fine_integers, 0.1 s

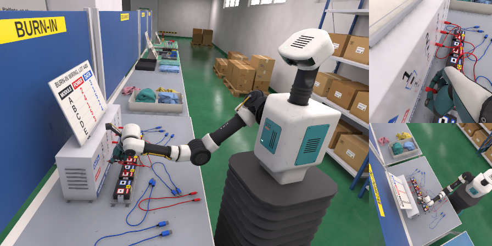R 628 -361 951, 54 17 -82, -23 -91 -34, 0, tips 17 35 106, 19 56 108, 7 45 62, -10 44 55, -22 42 50. Base. Camera 607 555 1619, -31 -84 -44, -95 31 8
62751,-36085,95081,-27247,4709,-7703,47,1689,3489,10634,1900,5573,10814,662,4499,6185,-1040,4352,5519,-2205,4166,5043,0,0,0

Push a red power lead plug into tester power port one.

63246,-36273,95068,-27249,5746,-7585,0,1857,4328,10281,2028,4775,10380,661,4501,6255,-1076,4306,5534,-2162,4162,5056,-12,-10,-3
